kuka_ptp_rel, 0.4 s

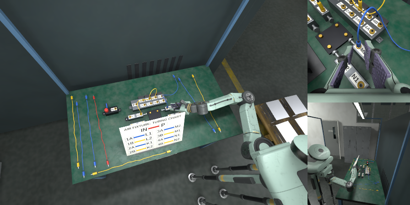R joints 24 93 -81 120 61 -66 -126, 680 375 92, 48 54 -69, 74 -67 -1, 27. Torso joints 598. Base. Camera 277 730 1189, 39 -18 -90, -27 -96 8

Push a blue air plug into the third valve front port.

PTP_REL {A1 -1.90, A2 3.49, A3 6.10, A4 -6.35, A5 12.39, A6 -6.29, A7 5.53}
